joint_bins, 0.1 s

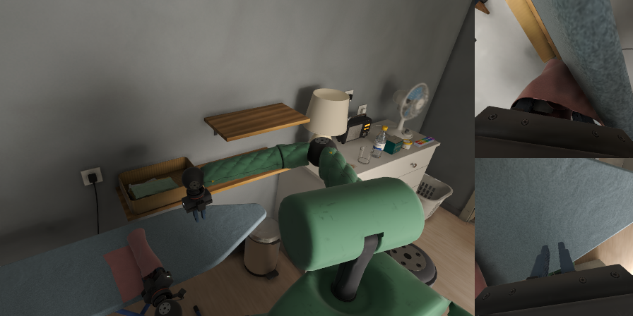R joints 93 28 -101 102 -92 86 73, 752 -28 90, 0 -11 -99, 0 -99 11, 19. L joints 4 43 -38 130 -46 -53 124, 663 218 28, 100 0 0, 0 68 -73, 56. Torso joints 726. Base. Camera -119 344 975, 72 -45 -53, -50 -86 4

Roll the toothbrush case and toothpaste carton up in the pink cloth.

128 128 128 128 128 128 128 43 126 127 131 128 129 130 138 118 128 128 128 128
